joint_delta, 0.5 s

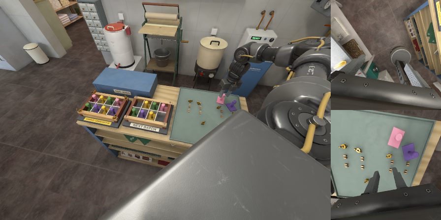R joints 98 85 -121 82 -67 4 -64, 342 -687 1022, 0 0 -100, -47 -88 0, 37. L joints -15 134 20 108 -74 39 127, 414 480 1359, 0 0 -100, 0 -100 0, 110. Torso joints 919. Base. Head -36 53. Camera 110 -45 1607, 49 -36 -80, -59 -81 0

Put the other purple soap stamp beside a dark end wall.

R361464460242633666294500 L498501500498500500499500 B500500500
